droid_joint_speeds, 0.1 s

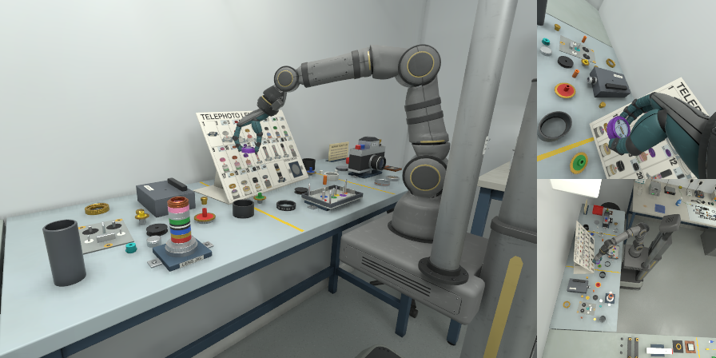R joints -17 6 18 96 -2 41 -1, 444 285 174, 1 0 -100, 80 60 0, 34, tips 13 15 105, 20 61 105, 6 61 105. Torso joints 462. Base. Camera -228 772 314, 74 -62 -27, -64 -77 2

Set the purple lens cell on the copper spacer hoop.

[-0.35, 0.07, 0.23, -0.07, -0.26, -0.04, 0.25, 0.76, 0.000, 0.000, 0.000, 0.000, 0.000, 0.000, 0.000, 0.000, 0.000, 0.000, 0.000, 0.000, 0.00]
